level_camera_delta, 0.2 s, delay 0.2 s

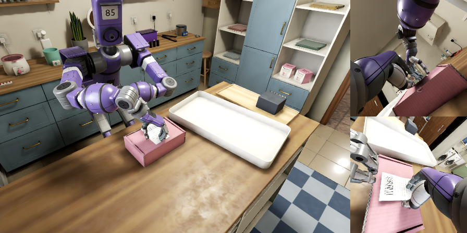R -75 597 663, -5 100 -7, 98 7 20, 39, tips 15 20 125, 21 74 126, 4 74 125, -12 75 121. L -135 571 764, 60 53 -60, -26 84 48, 20, tips 15 -29 125, 21 -64 126, 3 -65 125, -13 -65 121. Base. Camera 685, 2 60 80, 100 -3 0

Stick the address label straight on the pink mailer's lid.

R500509500500500502505t500499500i501509501m500499500r500500500 L501500503500500500501t500501500i500499500m500500500r500499500 B500500500
